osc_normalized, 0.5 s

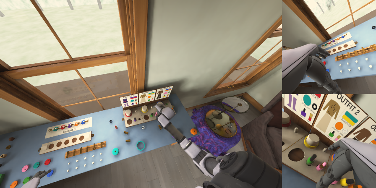R 442 -394 90, 4 1 -100, 94 -35 3, 71, tips 15 -12 123, 26 105 125, 5 43 75, -11 40 66, -27 37 59. L 430 400 239, 0 0 -100, -100 0 0, 96, tips 15 12 123, 26 -105 124, 5 -106 125, -16 -106 122, -40 -102 103. Base. Camera 219 -43 908, 47 -35 -81, -59 -81 0

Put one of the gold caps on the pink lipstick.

[-0.097, 0.041, 0.110, 0.103, 0.090, 0.322, 0.02, 0.000, 0.103, 0.007, -0.011, -0.102, 0.007, 0.000, 0.000, 0.000, 0.000, 0.000, 0.000, 0.000, 0.000, 0.000, 0.000, 0.000, 0.000, 0.000, 0.000, 0.000, -1.00, 0.000, 0.000, 0.000, 0.000, 0.000, 0.000, 0.000, 0.000, 0.000, 0.000, 0.000, 0.000, 0.000, 0.000, 0.000, 0.000, 0.000, 0.000]
